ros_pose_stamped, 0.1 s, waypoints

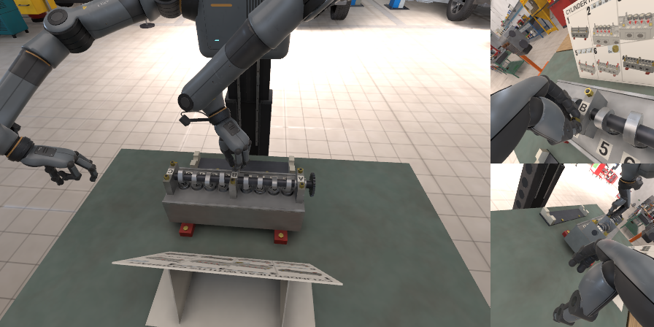R 474 -461 185, 1 0 -100, -34 94 0, 72, tips 17 2 124, 28 91 125, 6 91 125, -13 40 67. L 390 -3 192, 0 1 -100, -58 -82 -1, 2, tips 17 -37 123, 24 -57 124, 6 -54 124, -13 -41 58. Base. Camera 912 87 704, -72 -8 -69, -9 100 -2
right_pose: {position: {x: 0.4737, y: -0.4606, z: 0.1849}, orientation: {x: -0.172, y: 0.985, z: 0.000, w: 0.005}}
right_gripper: {position: 0.0722}
right_thumb: {thumb_x: 0.0166, thumb_y: 0.0023, thumb_z: 0.1238}
right_index: {index_x: 0.0276, index_y: 0.0909, index_z: 0.1247}
right_middle: {middle_x: 0.0056, middle_y: 0.0910, middle_z: 0.1246}
right_ring: {ring_x: -0.0131, ring_y: 0.0401, ring_z: 0.0669}
left_pose: {position: {x: 0.3901, y: -0.0030, z: 0.1925}, orientation: {x: -0.953, y: 0.302, z: 0.001, w: 0.005}}
left_gripper: {position: 0.0021}
left_thumb: {thumb_x: 0.0170, thumb_y: -0.0370, thumb_z: 0.1229}
left_index: {index_x: 0.0244, index_y: -0.0570, index_z: 0.1238}
left_middle: {middle_x: 0.0056, middle_y: -0.0542, middle_z: 0.1241}
left_ring: {ring_x: -0.0134, ring_y: -0.0414, ring_z: 0.0581}
base: {forward: 0.0000, left: 0.0000, turn_left: 0.000}

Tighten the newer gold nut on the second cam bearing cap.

right_pose: {position: {x: 0.4742, y: -0.4607, z: 0.1840}, orientation: {x: -0.168, y: 0.986, z: 0.000, w: 0.005}}
right_gripper: {position: 0.0718}
right_thumb: {thumb_x: 0.0167, thumb_y: 0.0026, thumb_z: 0.1237}
right_index: {index_x: 0.0280, index_y: 0.0908, index_z: 0.1246}
right_middle: {middle_x: 0.0056, middle_y: 0.0907, middle_z: 0.1245}
right_ring: {ring_x: -0.0132, ring_y: 0.0400, ring_z: 0.0664}
left_pose: {position: {x: 0.3898, y: -0.0033, z: 0.1934}, orientation: {x: -0.905, y: 0.425, z: 0.000, w: 0.005}}
left_gripper: {position: 0.0000}
left_thumb: {thumb_x: 0.0198, thumb_y: -0.0640, thumb_z: 0.1106}
left_index: {index_x: 0.0236, index_y: -0.0438, index_z: 0.1185}
left_middle: {middle_x: 0.0056, middle_y: -0.0408, middle_z: 0.1167}
left_ring: {ring_x: -0.0134, ring_y: -0.0424, ring_z: 0.0561}
base: {forward: 0.0000, left: 0.0000, turn_left: -0.001}
